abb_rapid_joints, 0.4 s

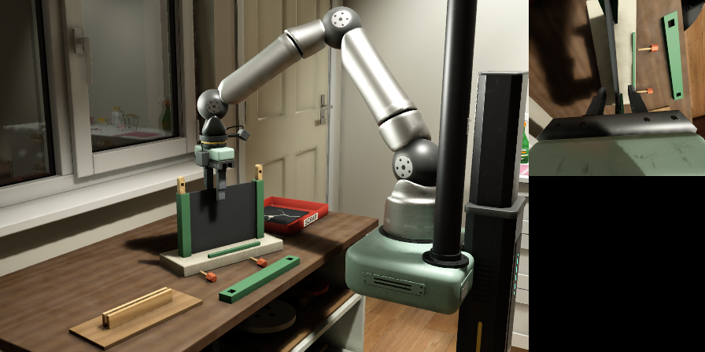R joints 20 32 47 106 -29 54 150, 511 139 174, 0 0 -100, -94 33 0, 40. Torso joints 482. Camera -326 1251 515, 52 -83 -21, -85 -53 0
MoveAbsJ [19.8,32.5,47.3,105.9,-29.2,54.3,149.8], vmax, fine, tool0;
g_MoveTo 39.5;
Set_torso [482.4];

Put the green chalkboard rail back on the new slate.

MoveAbsJ [20.4,31.1,48.0,105.2,-27.7,56.0,148.7], vmax, fine, tool0;
g_MoveTo 40.3;
